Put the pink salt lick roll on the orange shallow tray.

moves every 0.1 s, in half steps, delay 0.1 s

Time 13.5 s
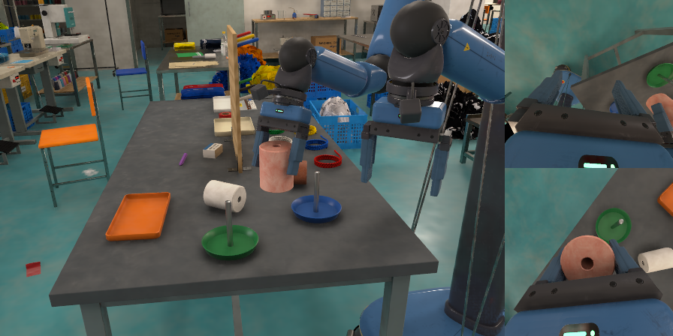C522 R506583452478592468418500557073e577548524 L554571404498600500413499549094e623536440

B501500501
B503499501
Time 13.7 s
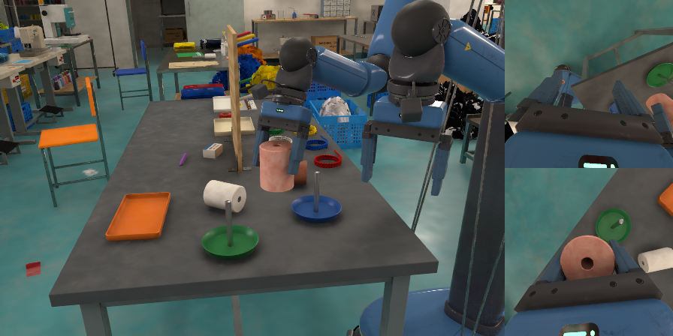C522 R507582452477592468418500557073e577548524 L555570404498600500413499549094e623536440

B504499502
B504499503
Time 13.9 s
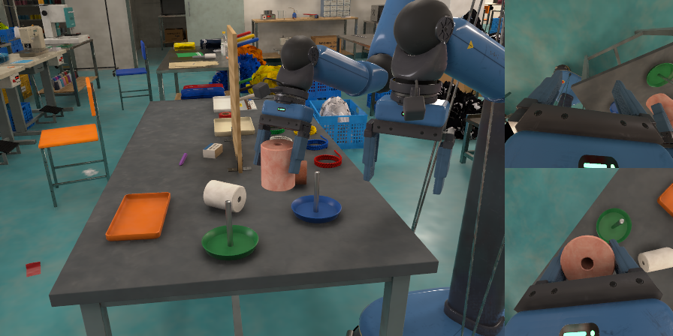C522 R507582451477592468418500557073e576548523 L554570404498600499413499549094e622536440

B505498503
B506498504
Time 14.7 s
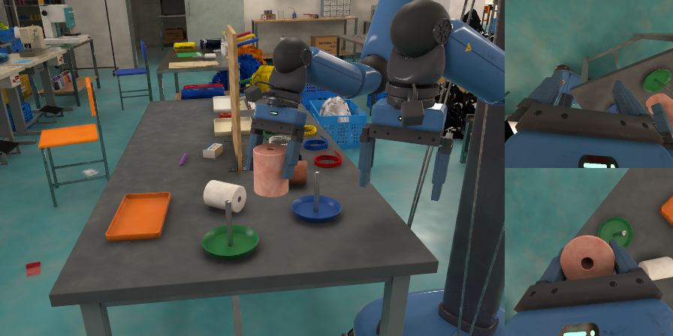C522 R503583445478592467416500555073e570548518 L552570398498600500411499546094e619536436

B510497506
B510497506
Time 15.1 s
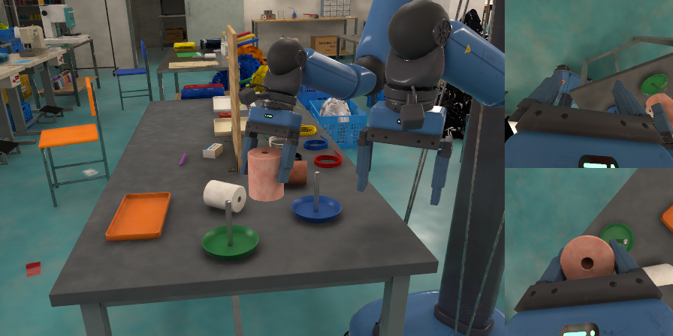C522 R500583440479592467415500553073e566548515 L550570395498600499411499545094e616536434

B510497507
B510497507
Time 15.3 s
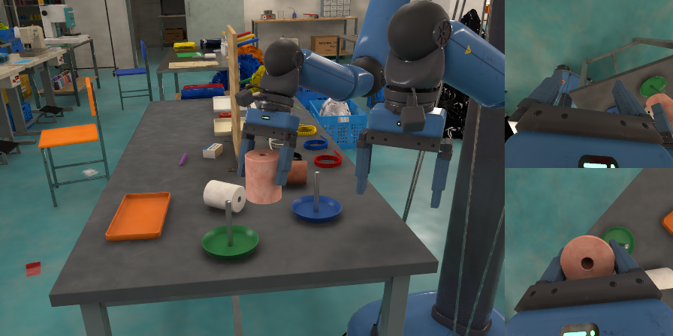C522 R499583437479592466415500552073e564548513 L549570392498600499410499544094e615536432

B510497507
B510497506
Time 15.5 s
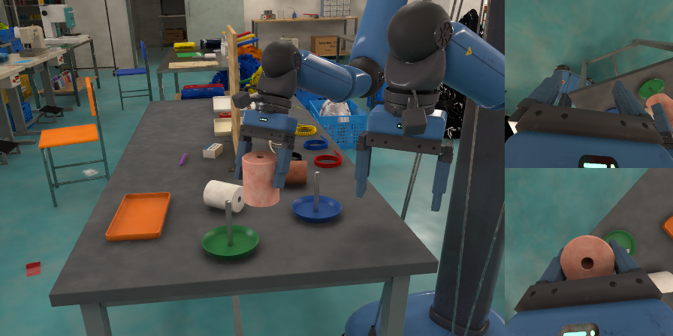C522 R498583434480592466414500551073e562548511 L549570390498600499410499543094e614536431

B509497506
B509497506
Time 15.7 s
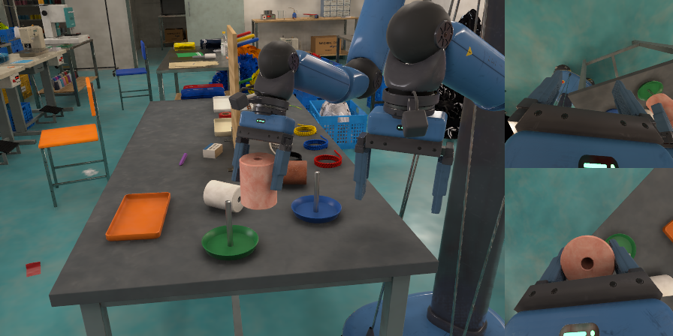C522 R496583432480592466414500551073e560548509 L548570388498600499409499542094e613536430

B509498506
B509498506
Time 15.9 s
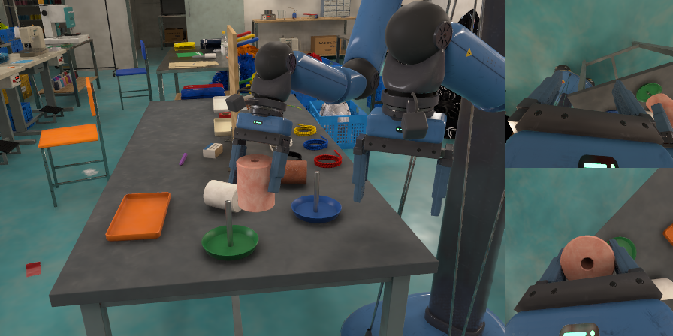C522 R495583430480592466413500550073e558548507 L547570387498600499409499541094e612536428

B508498505
B507498505
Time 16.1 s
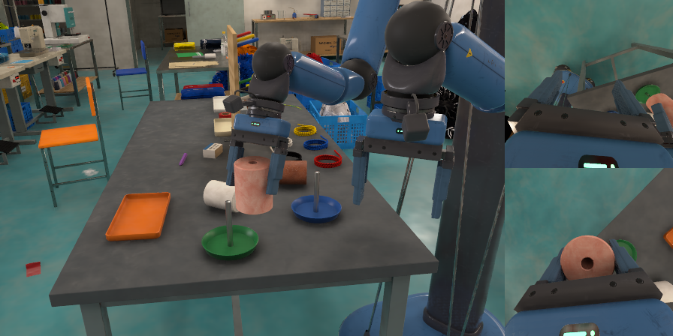C522 R494583427481592466413500549073e557548506 L547570385498600499408499540094e611536427

B506498505
B505498504
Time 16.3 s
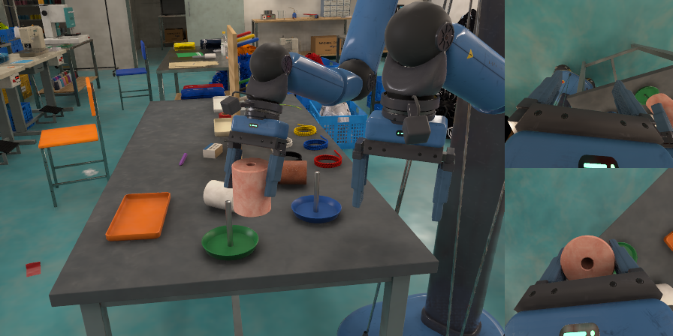C522 R494583425481592466412500548073e555548504 L546570383498600499408499539094e610536426

B505498503
B504499503
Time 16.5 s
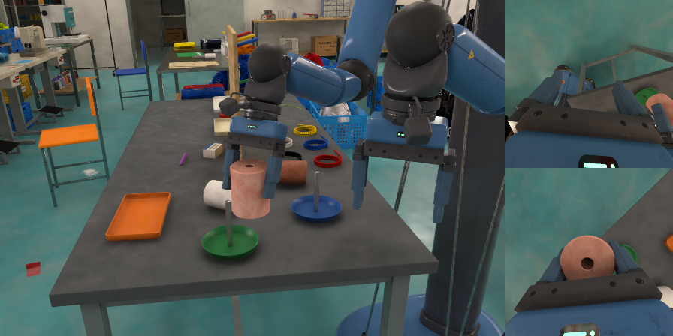C522 R493583424481592465412500548073e554548504 L546570382498600499408499539094e610536426

B504499502
B503499501
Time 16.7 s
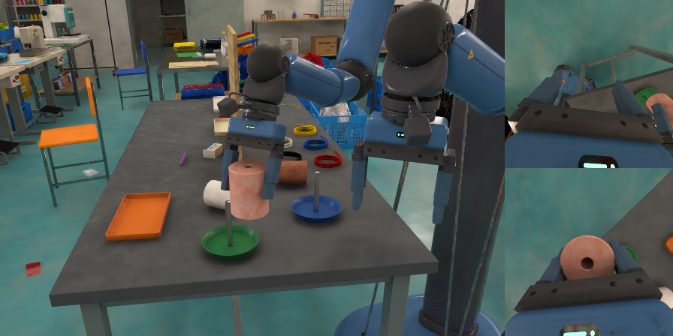C522 R493583423481592465412500547073e554548503 L546570381498600499408499538094e609536425

hold
B500500501
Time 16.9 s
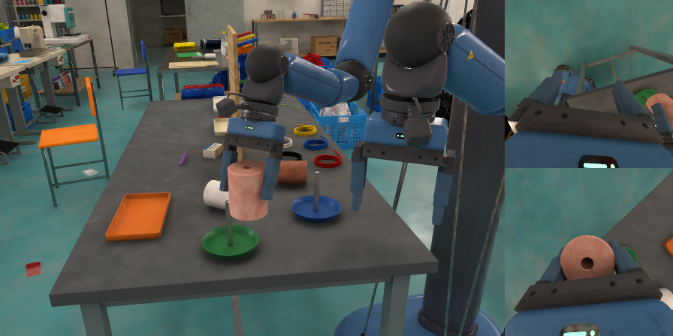C522 R492583423481592465412500547073e553548503 L545570381498600499408499538094e609536425

hold
hold
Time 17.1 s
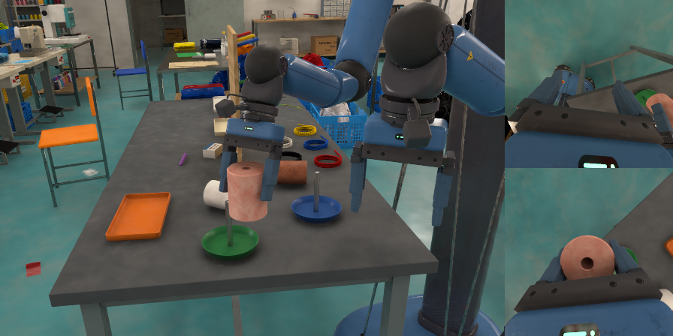C522 R492583423481592465412500547073e553548502 L545570381498600499408499538094e609536425

hold
hold
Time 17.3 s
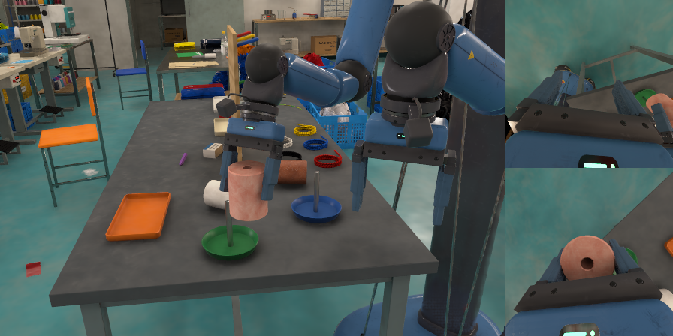C522 R493582423481592465412500547073e553548502 L545570381498600499408499538094e609536425

hold
hold
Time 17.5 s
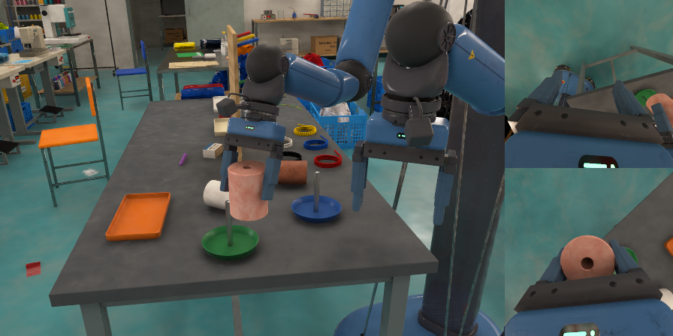C522 R492583423481592465412500547073e553548502 L545570381498600499408499538094e609536425

hold
hold
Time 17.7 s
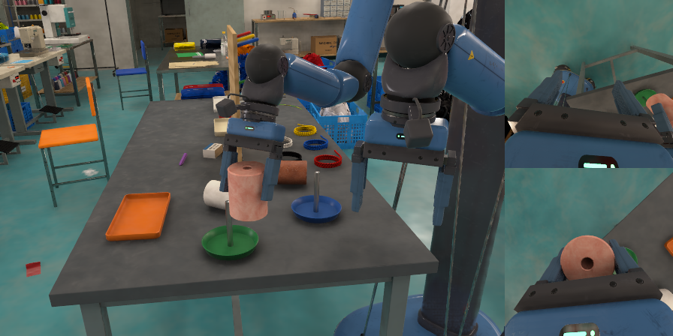C522 R492583423481592465412500547073e553548502 L545570381498600499408499538094e609536425

hold
hold
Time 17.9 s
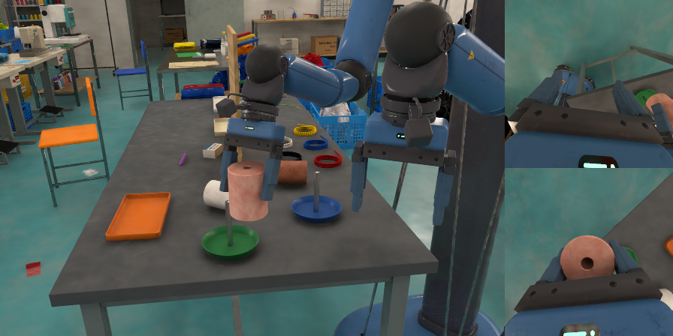C522 R492583423481592465412500547073e553548502 L545570381498600499408499538094e609536425

hold
hold
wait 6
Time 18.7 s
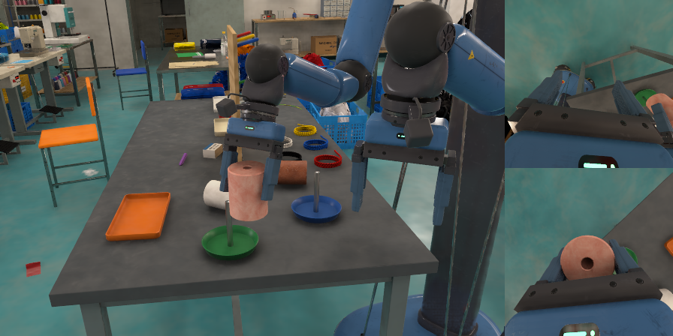C522 R492583423481592465412500547073e553548502 L545570381498600499408499538094e609536425

hold
R485494513500504500500
R466494527500508500500
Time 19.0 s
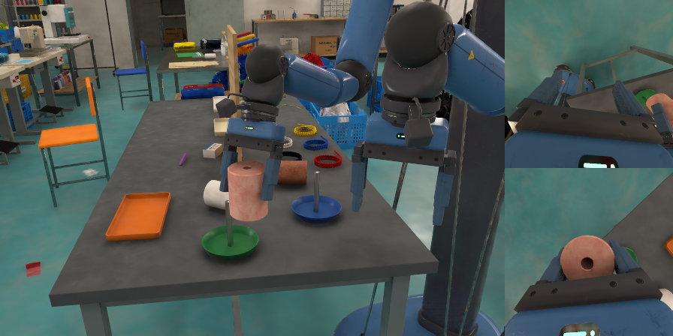C522 R491583424481592466412500548073e553548503 L545570381498600499408499538094e609536425

R446494541500514500500
R430496552500518500500
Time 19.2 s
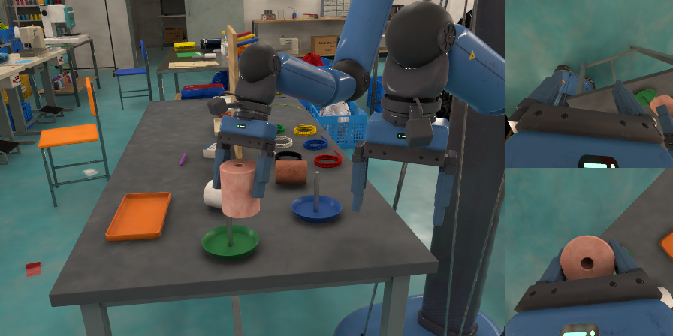C522 R485583428479592467415500553073e551548504 L546570381498600499408499538094e609536425

R419496559499520502500
R417496562499522502500
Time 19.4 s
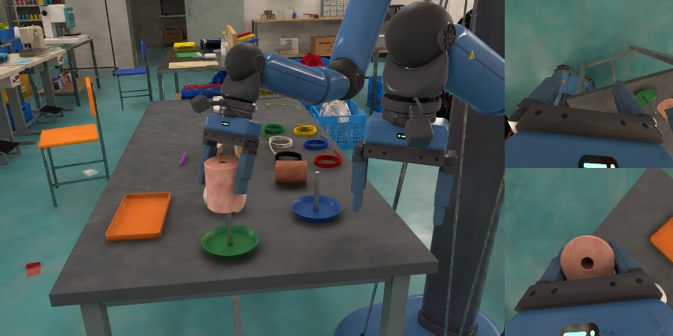C522 R476583434477592468419500559073e548548505 L545570381498600499408499538094e609536425

R420500565500522500500
R422502566500520500500
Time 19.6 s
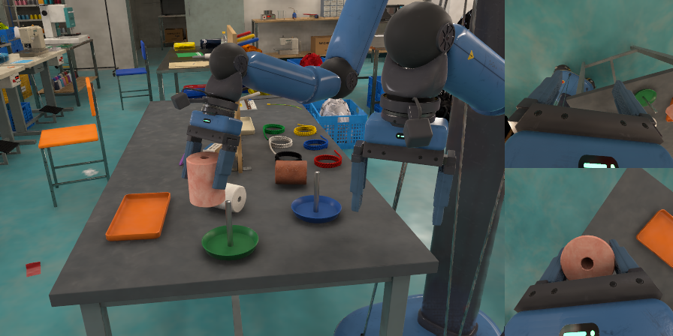C522 R467584442475592470425500566073e545547507 L545570381498600499408499538094e609536425

R422506569502520501500
R424508570502520501500
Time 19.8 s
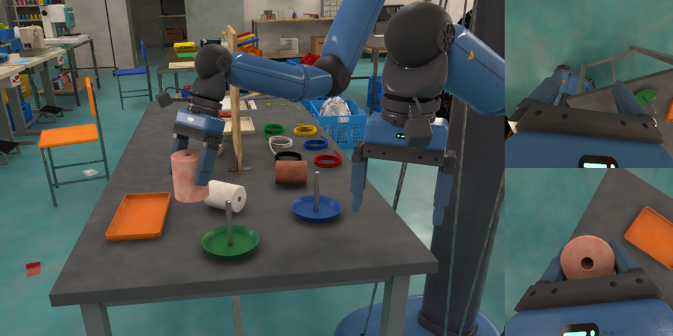C522 R458585449472592472430500571073e541545508 L545570381498600499408499538094e609536425

R428512571500520500500
R428514574499520502500
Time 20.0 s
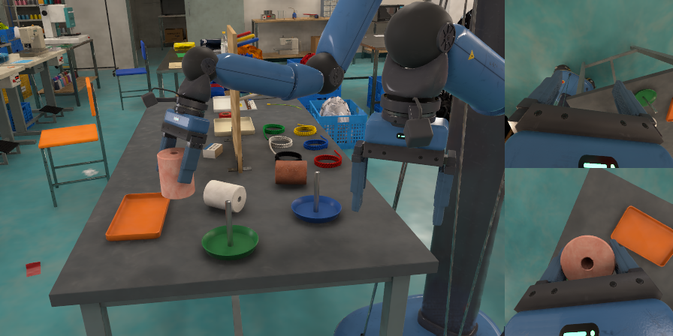C522 R450587457470592475435500576073e537544510 L545570381498600499408499538094e609536425

R430518575499518502500
R432520572502518501500
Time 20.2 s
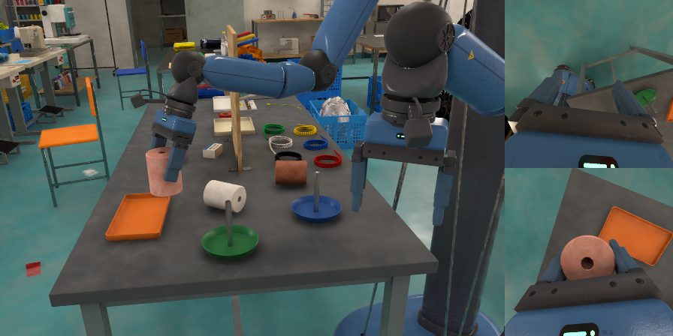C522 R442590466468592476441501581073e533543512 L545570381498600499408499538094e609536425

R434522573502518501500
R434524573500518500500
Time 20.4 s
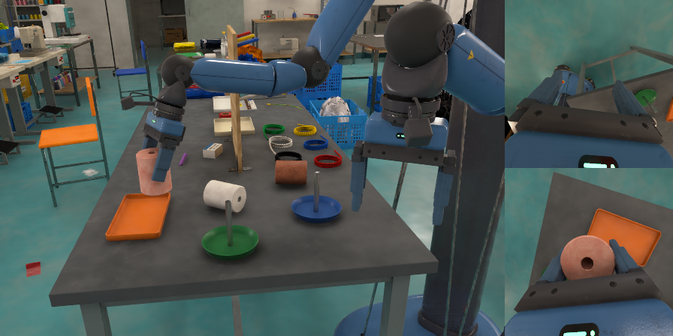C522 R434593474467592479447500585073e529540514 L545570381498600499408499538094e609536425

R438530568500516500500
R447534560500514503500
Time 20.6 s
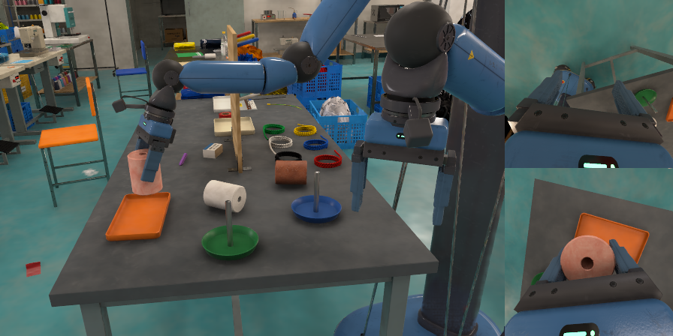C522 R427597482466592481452500588073e524537516 L545570381498600499408499538094e609536425

R466532542500508503500
R482528524500504500500
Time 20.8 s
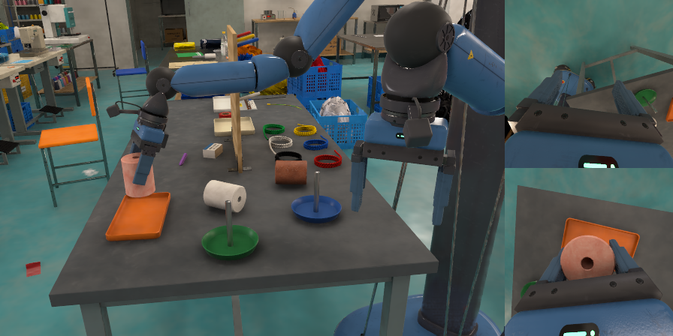C522 R422602487465592482456500590073e520534517 L545570381498600499408499538094e609536425

R494512508
R502498501
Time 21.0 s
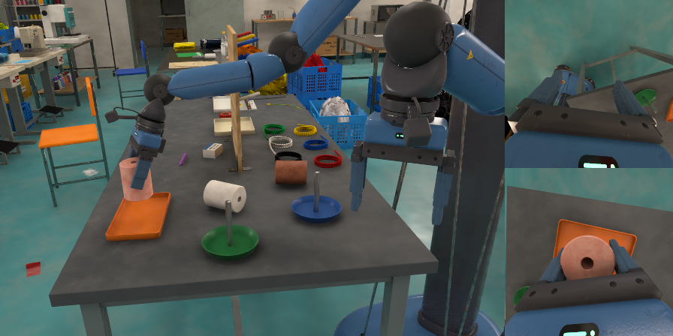C522 R421604488465592483456500590073e518532517 L545570381498600499408499538094e609536425

hold
hold
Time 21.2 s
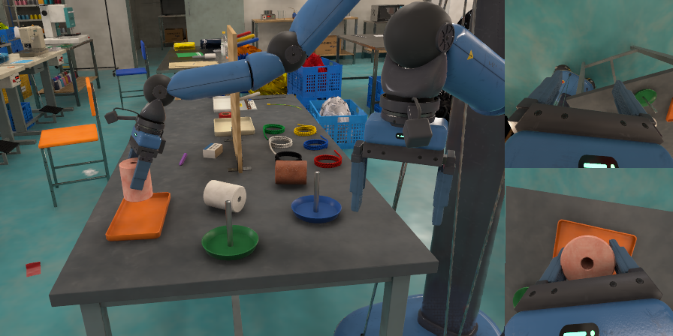C522 R421604488465592483456500590073e518533517 L545570381498600499408499538094e609536425

hold
hold
R503498500 L502504501
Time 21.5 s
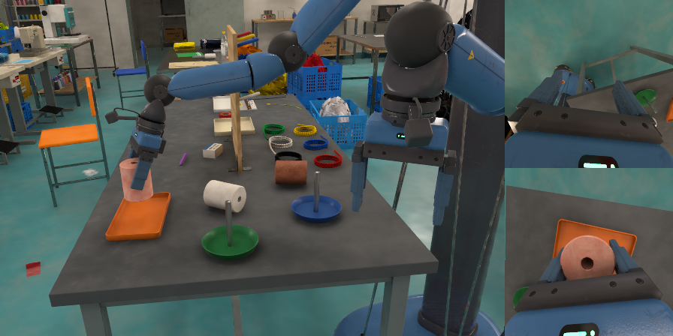C522 R421604488465592483456500590073e518533517 L545570381498600499408499538094e609536425

R503512500e503520500 L503516500e500518500
R503528500e503538500 L503532500e500536500
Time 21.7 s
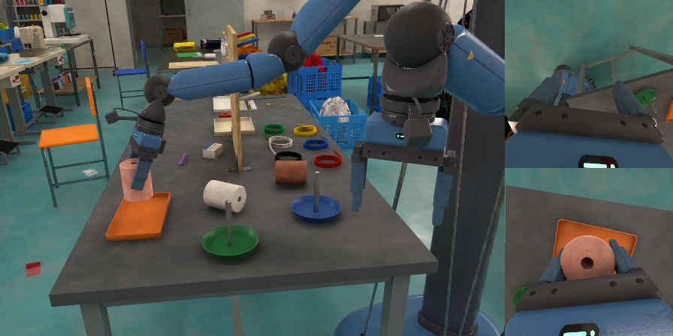C522 R421605488465592483456500590073e518534517 L545571381498600499408499538094e609537425

R503540500e500544500 L503542500e500544500
R498538499e500540500 L500542500e500542500
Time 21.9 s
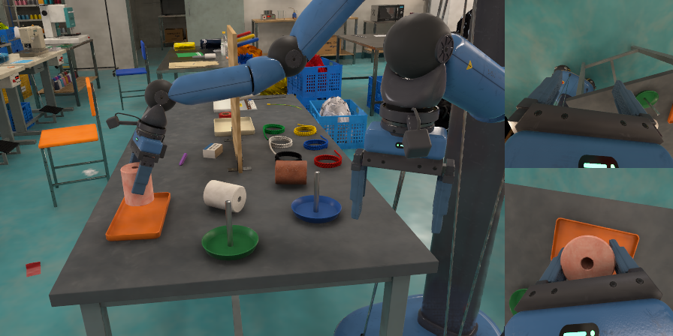C522 R422610488465592483456500590073e518539517 L545576381498600499408499538094e609542425

R500532500e503542500 L502538501e500540500
R502518501e504536501 L502524501e498530499
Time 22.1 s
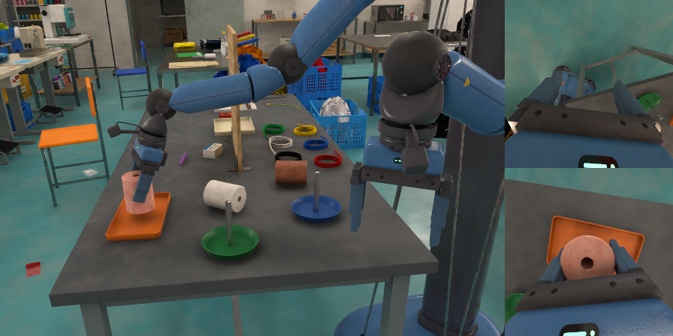C522 R421615488465592483456500590073e518543517 L545581381498600499408499538094e609547425

Re502514501
hold
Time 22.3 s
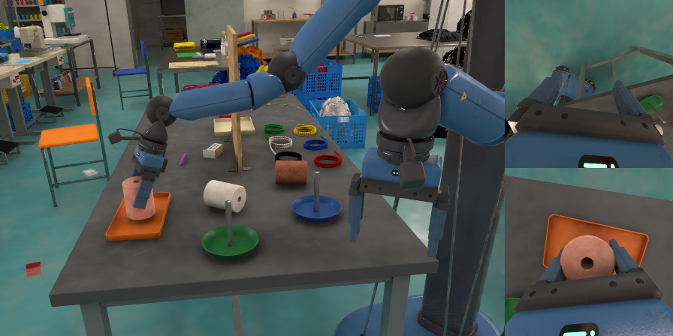C522 R421617488465592483456500590073e518545517 L545583381498600499408499538094e609549425

L504498501
hold
